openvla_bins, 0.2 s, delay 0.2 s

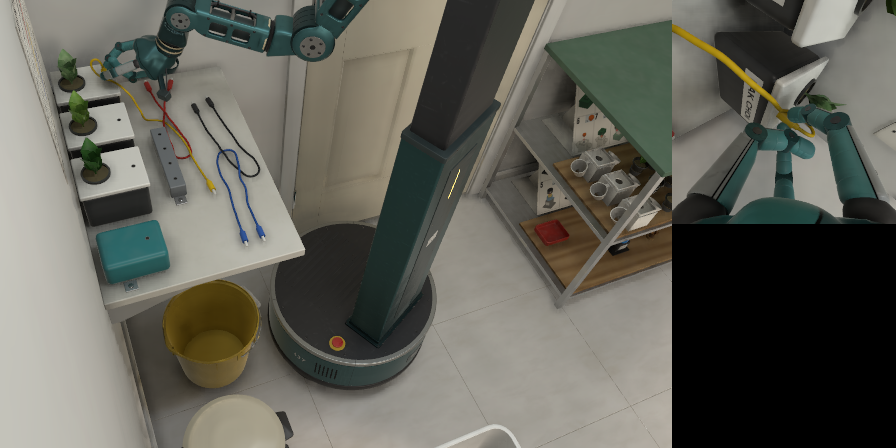R -494 -326 1380, -93 26 27, -37 -54 -76, 18, tips 0 26 116, 12 7 150, -10 6 149. Base. Camera 1060, 12 -61 -79

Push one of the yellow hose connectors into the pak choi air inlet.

128 125 125 128 128 128 5 128 128 128 128 128 128 128 128 128 128 128 128
